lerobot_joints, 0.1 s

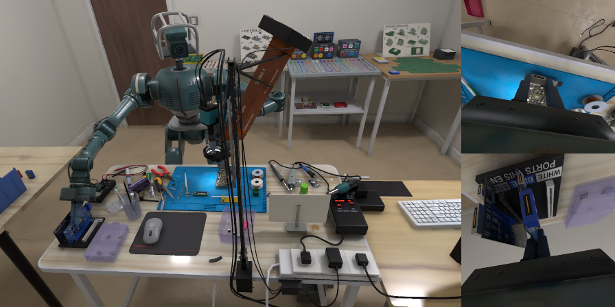R joints 68 26 -49 44 42 -52 19, 761 -330 75, 70 -6 -71, 9 100 0, 2. L joints 79 57 -92 126 68 -80 65, 397 202 35, 21 -2 -98, 10 100 0, 29. Torso joints 267. Base. Camera 1446 265 771, -84 -2 -54, 2 100 -6
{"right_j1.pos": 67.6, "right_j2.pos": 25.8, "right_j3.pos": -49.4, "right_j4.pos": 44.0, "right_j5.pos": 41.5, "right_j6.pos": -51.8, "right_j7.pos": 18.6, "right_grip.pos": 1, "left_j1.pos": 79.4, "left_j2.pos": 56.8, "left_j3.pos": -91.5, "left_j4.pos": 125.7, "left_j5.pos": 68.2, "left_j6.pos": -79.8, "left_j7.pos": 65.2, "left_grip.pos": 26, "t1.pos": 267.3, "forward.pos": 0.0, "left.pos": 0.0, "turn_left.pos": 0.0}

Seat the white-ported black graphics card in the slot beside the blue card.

{"right_j1.pos": 67.5, "right_j2.pos": 23.6, "right_j3.pos": -49.6, "right_j4.pos": 38.1, "right_j5.pos": 43.5, "right_j6.pos": -51.1, "right_j7.pos": 15.5, "right_grip.pos": 0, "left_j1.pos": 80.3, "left_j2.pos": 57.0, "left_j3.pos": -90.8, "left_j4.pos": 126.5, "left_j5.pos": 69.5, "left_j6.pos": -81.1, "left_j7.pos": 65.5, "left_grip.pos": 0, "t1.pos": 265.8, "forward.pos": 0.1, "left.pos": 0.1, "turn_left.pos": 0.0}
